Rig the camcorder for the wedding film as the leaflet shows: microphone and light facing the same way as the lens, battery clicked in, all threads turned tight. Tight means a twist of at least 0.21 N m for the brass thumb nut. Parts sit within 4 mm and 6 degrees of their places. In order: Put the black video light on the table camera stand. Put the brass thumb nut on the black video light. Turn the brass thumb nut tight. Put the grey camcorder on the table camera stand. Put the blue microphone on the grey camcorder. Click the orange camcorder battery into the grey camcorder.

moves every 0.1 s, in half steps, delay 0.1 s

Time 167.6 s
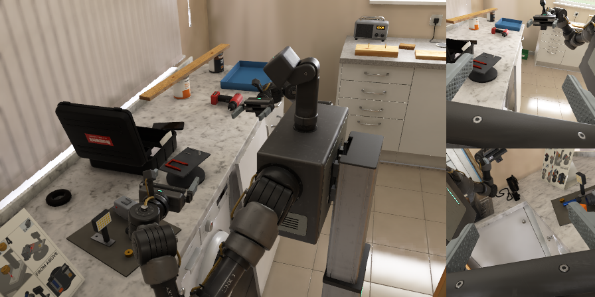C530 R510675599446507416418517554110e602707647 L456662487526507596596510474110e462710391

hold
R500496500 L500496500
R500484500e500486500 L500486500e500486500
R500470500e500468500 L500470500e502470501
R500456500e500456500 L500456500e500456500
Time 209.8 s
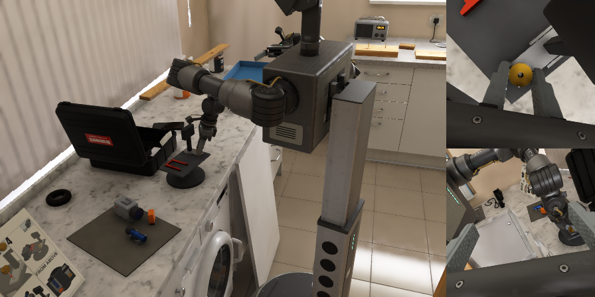C530 R536643673436507424426517565110e633676708 L459728630465594501505500600027e454626591

L500500500500620500494
L500500500498624499500
L500500500498622499500
L501500498498614501500
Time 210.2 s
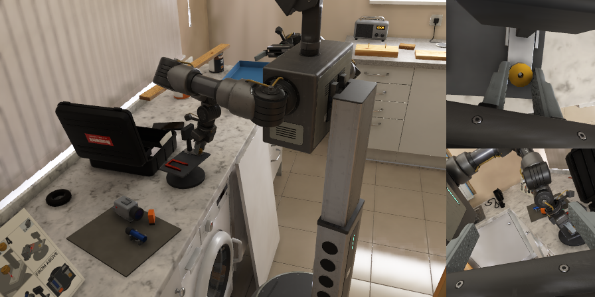C530 R536643673435507424426517565110e633676708 L460728630479594527579500561027e443622576

L501500498499584502500
L501500498499550502510e478514461
L499500498499510502508
L499500498500476500500
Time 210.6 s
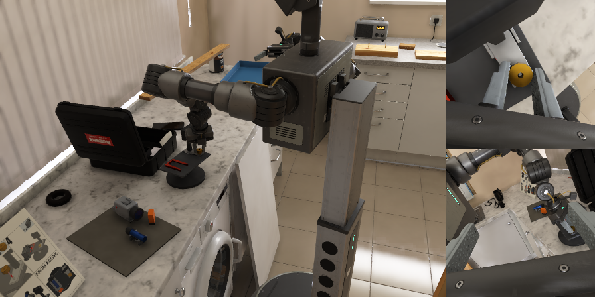C530 R536643673435507424426517565110e633676708 L460728630490594533597501526036e438624567

L500500500500436500500e511536528
L500500500500402500500
L498500499500386500500
Re499500502 L498500501499382502500e560506590
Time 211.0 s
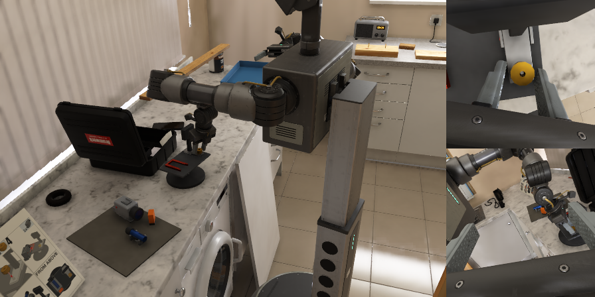C530 R536643673436507424426517565110e633676708 L459728630474594523565500576035e442629577

L500500500498380501500e571492595
L501500498498380501500e576472590
L501498496499404502500
L501498498499438502500
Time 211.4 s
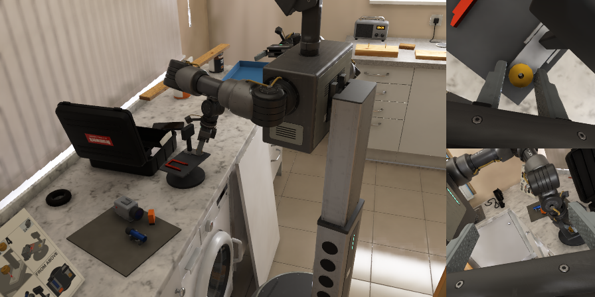C530 R537644673436507424426517565110e633676708 L459728630465594497491500600035e455627593

L499498498500470500500
L499500498
hold
hold
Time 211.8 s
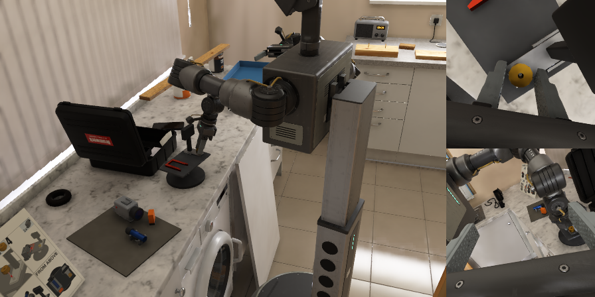C530 R536643673436507424426517565110e633676708 L459728629466594492478500598035e457628594

L502500501500514500488
L499500502500534500500
L498500501500568500500e479478478
L498500499500600500500
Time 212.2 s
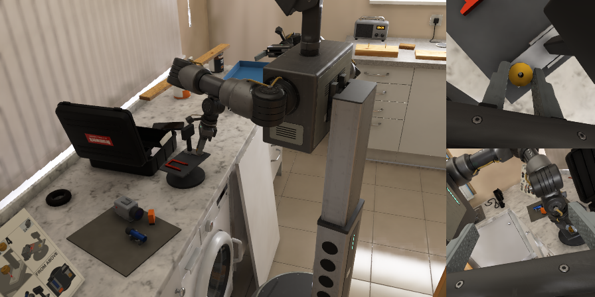C530 R537643673436507424426517565110e633676708 L460728630465594501504501600027e454626592

L498500499500618500500
L500500500498624499494e445476428
L500500500498622499500
L500500500498614499500
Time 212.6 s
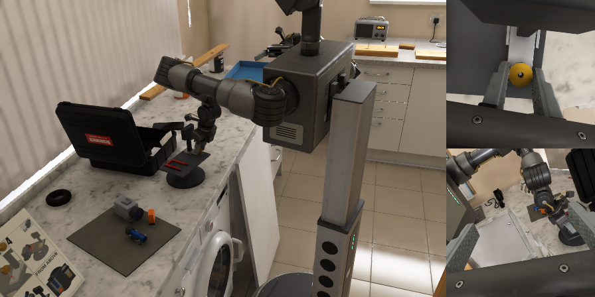C530 R536643673435507424426517565110e634676708 L460728630478594527578500562027e444621578

L501498498499586502500
L501498498499552502510e477512458
L499498498499516502507
L499500498500482500500
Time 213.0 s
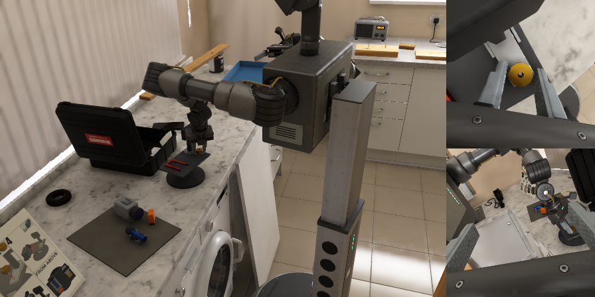C530 R536644673435507424426517565110e633676708 L460728630490594533597501525037e438623568

L500500500500440500500e510534524
L500500500498404499500
L500500500500386500500
L498500501499382502500
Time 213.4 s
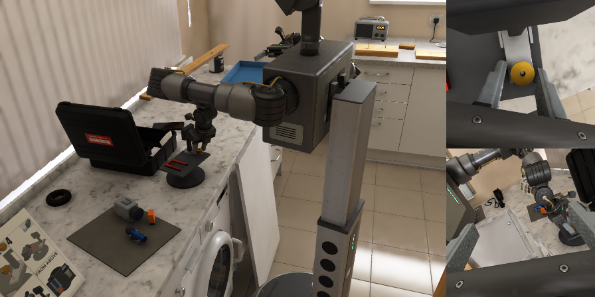C530 R536643672436507424426517565110e633676708 L459728630475594523567500574034e443628577

L500500500499378502500e566504589
Re500502500 L499500498499376502500e571486587
L499498498499402502500e559478564
L501498498499436502489
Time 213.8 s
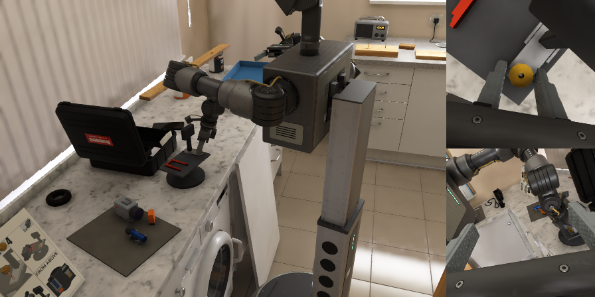C530 R536644673436507424426517565110e633676708 L459728630466594497493500600034e455627592

L501498498500476500500
L499500498500512500500
L496500499500556500500e487478486
L498500499500594500500
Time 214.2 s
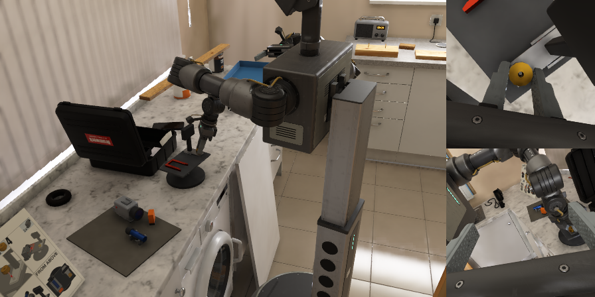C530 R536643673436507424426517565110e633676708 L460728630465594499498500600027e455625593

L498500501498616499494
L500500500498624499500
L500500500500624500500e443482422
L501500498500620500500
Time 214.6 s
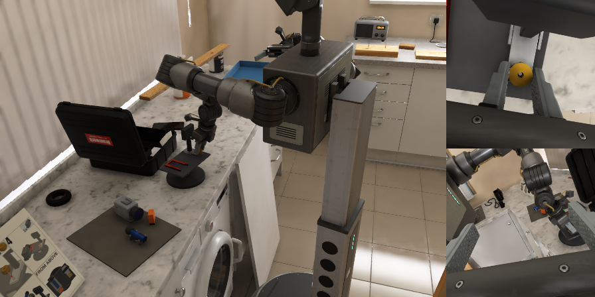C530 R536643673436507424426517565110e633676708 L460728630477594525573500568027e445621579

L501500498499598502500
L501500498499566502510e470514450
L499498498499526502508e480526467
L498498499499492502500e490532485
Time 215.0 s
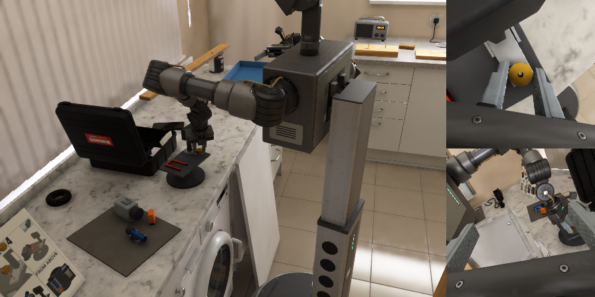C530 R536644673435507424426517565110e633676708 L460728630491594533597501525037e438622568

L500500500500452500500e504534514
L498500499500414500500
L500502500500392500500
L499500502500384500500
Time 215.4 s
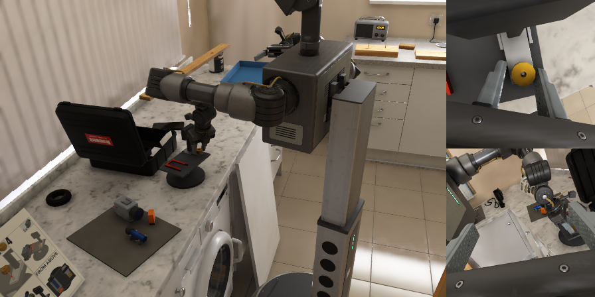C530 R536643672436507424426517565110e633676708 L459728630476594525572500570035e442628576

Re500502500 L500500500499378502500e562506588
Re500502500 L499500498498378501500e569490588
L501498496499392502500e558490566
L501498498499426502500e540494542
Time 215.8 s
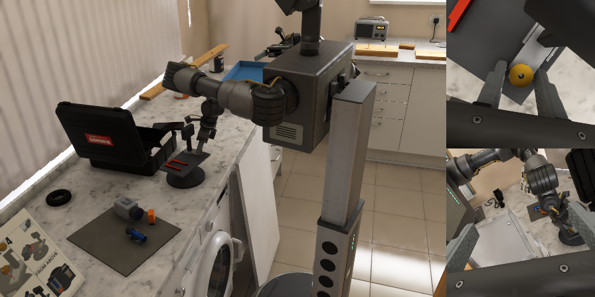C530 R536644673435507424426517565110e633676708 L459728630466594499497500600035e454628591

L501500498499466502488
L499500498500502500500
L501502498500540500500e491482489
L498498501500584500500
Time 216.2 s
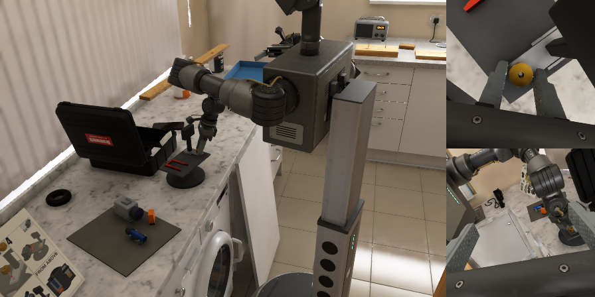C530 R536644673435507424426517565110e633676708 L459728630465594497493500600027e456626593

L498498499498612499500
L500498500498622499500
L500498500500624500494e445478424
L501500498500620500500
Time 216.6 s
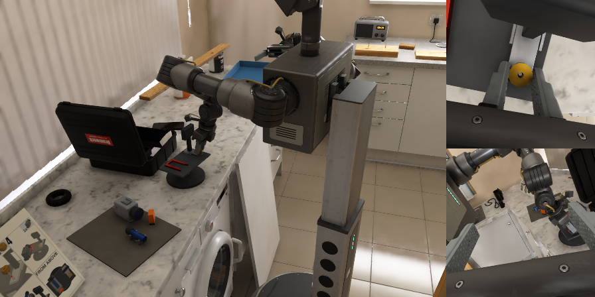C530 R536643673435507424426517565110e633677708 L460728630475594524569500572027e446621580

L501498498499606502500
L501498498499576502500e466508443
L499498498499538502510e480516467
L499498498499502502508
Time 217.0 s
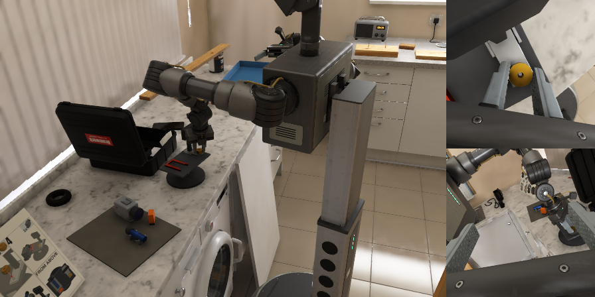C530 R536643673435507424426517565110e633676708 L460728630491594534597500525027e438622568

L499498498499464502500e504522509
L501500498500424500500e515542529
L498500499500396500500
L498500501500384500500
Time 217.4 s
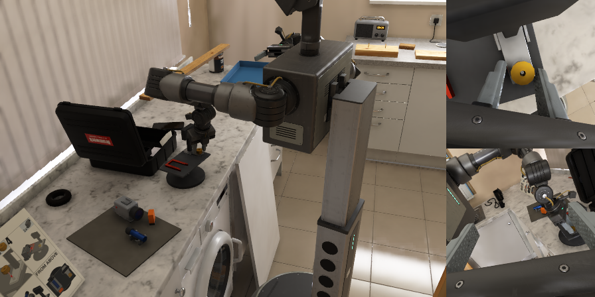C530 R536643672436507424426517565110e633676708 L459728629477594526576500565035e441628574

Re500498500 L499500502499380502500e562504590
Re500500500 L500500500498378501500e568492590
L501498498499386502500e566490577
L501498496499414502500e548486551
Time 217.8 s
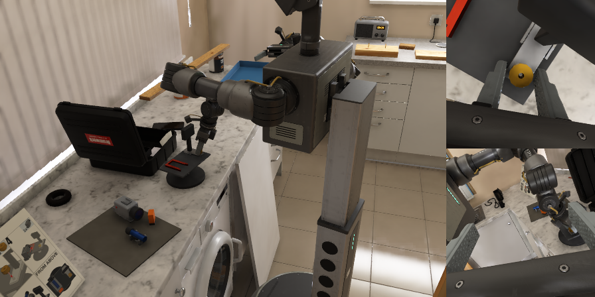C530 R537644673436507424426517565110e633676708 L459728630466594500502500600035e453628591

L501498496500452500488e529484529
L499500498500492500500
L498498501500528500500
L498502499498572499500
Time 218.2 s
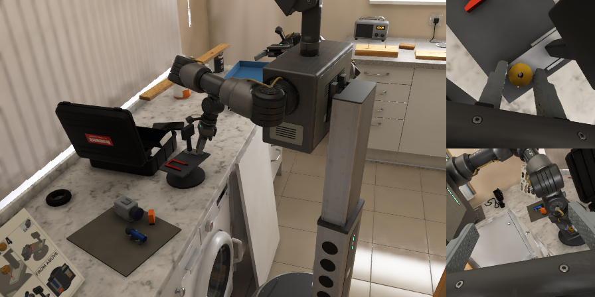C530 R536644673436507424426517565110e633676708 L459728630466594496490500599027e456625593

L500502500498604499500
L500502500500622500500e450474440
L501502498500624500494
L501502498498622499500e447480423
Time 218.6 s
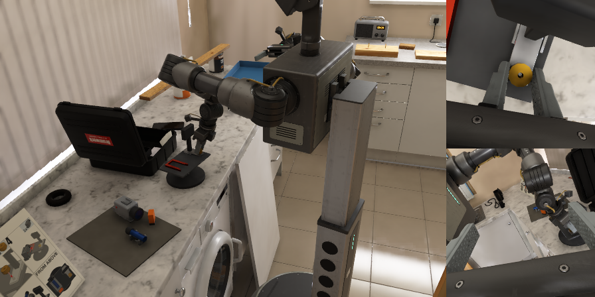C530 R537643673435507424426517565110e633676708 L459728630473594522564500577027e447621582

L501500498498614501500
L501500498498586501500e462502435
L501500496500550500510e470520450
L499500496500512500507e482530474
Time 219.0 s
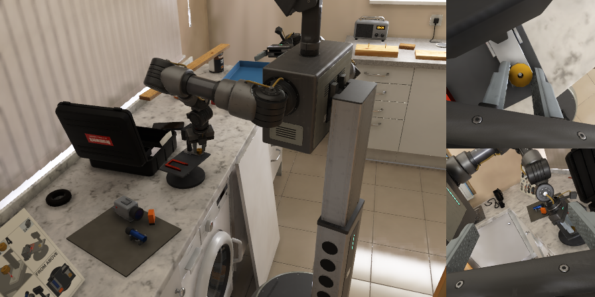C530 R536644673435507424426517565110e633677708 L460728630491594534597500526027e439621569

L499500496500476500500e493534494
L499500498498436499500e506552516
L498500499498402499500
L498500501499386502500
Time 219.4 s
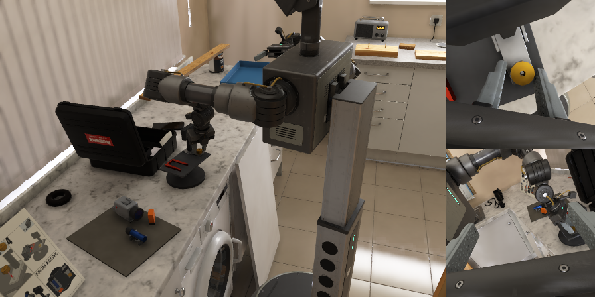C530 R536643672436507424426517565110e633676708 L459728629480594527579500561034e440629572

Re500500500 L499500502499382502500e559508592
Re500500500 L502500501499378502500e570486597
L499498498499378502500e573474587
L499498496499404502500e555482561
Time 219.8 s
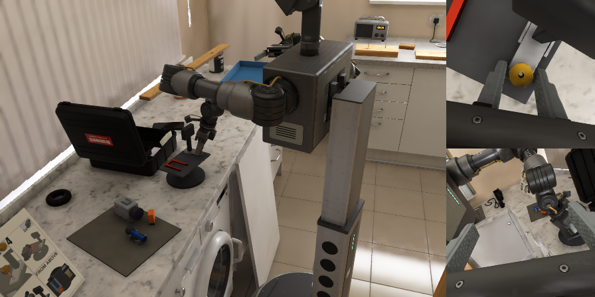C530 R536644673436507424426517565110e633677708 L459728630466594502507500600034e453628590

L501498498499438502500
L499498498500470500500
hold
hold
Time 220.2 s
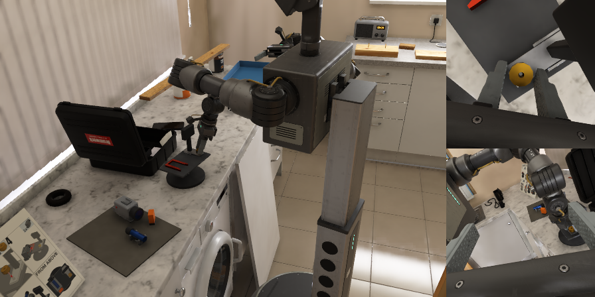C530 R536644673436507424426517565110e633677708 L459728629466594492478500598034e456628594

hold
L502500501500514500489
L501500502500534500500
L498500501500570500500
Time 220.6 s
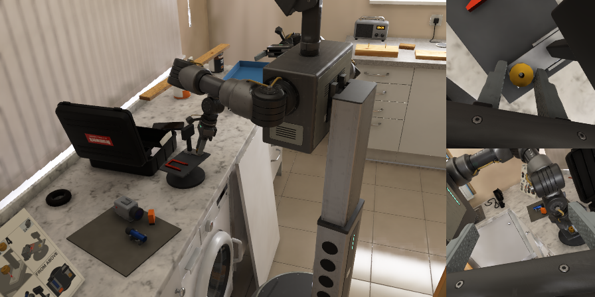C530 R536644673436507424426517565110e633677708 L459728630466594496489500599027e455627593

L498500499500602500500
L498500499500620500500e454470443
L500500500498624499494
L501500498498622501500
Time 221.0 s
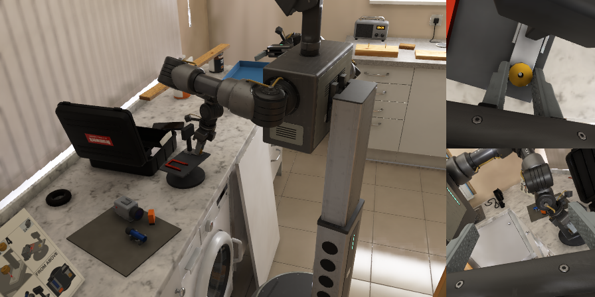C530 R537643673435507424426517565110e633676708 L460728630473594521563500578027e446622582

L501500498499616502500
L501500498500588500500
L499498498500552500510e474514453
L499498498500514500507
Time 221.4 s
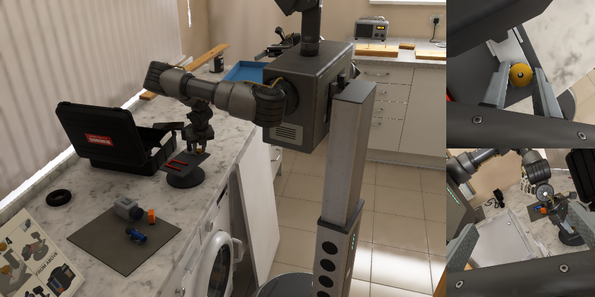C530 R536643673435507424426517565110e633676708 L460728630491594534597501526027e438623568

L499498498500480500500
L497500497500440500500e509534521
L499500498498406499500e521544550
L498502499498386499500
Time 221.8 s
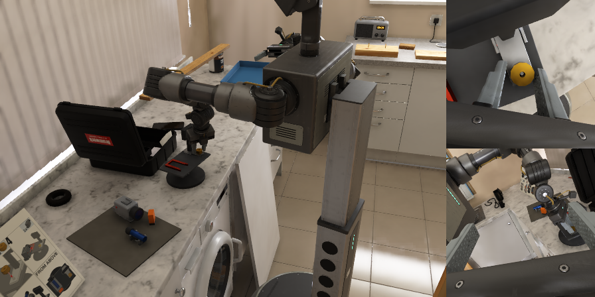C530 R536644672436507424426517565110e633677708 L459728629480594528581500558034e440629572

L499498502499380502500e559512592
L502502499499378502500e568496596
Re500498500 L501498498499378502500e574476590
L499496498499402502500e560478567
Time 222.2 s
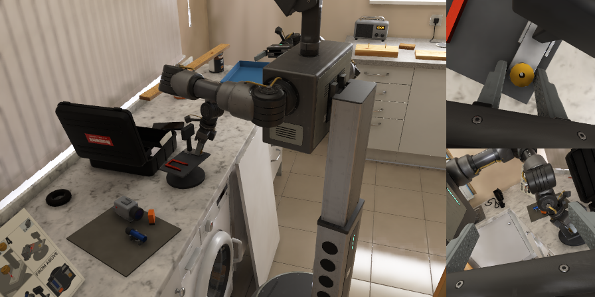C530 R536643673436507424426517565110e633676708 L459728630466594503509500600034e452628589

L501498498499436502489
L499500496500478500500
L499502498500512500500
L498500501500554500500
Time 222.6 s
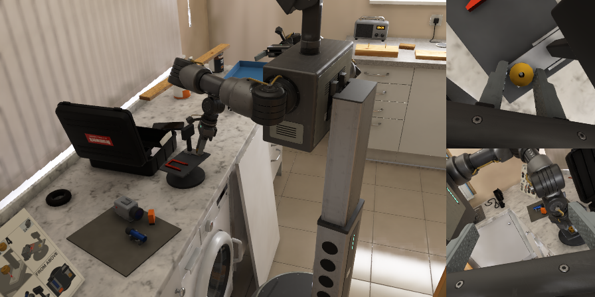C530 R536644673435507424426517565110e634676708 L459728630466594495486500599027e456627593

L500500500498594499500e469472464
L500500500498618499500
L500500500500624500495
L501500498500624500500e443482422
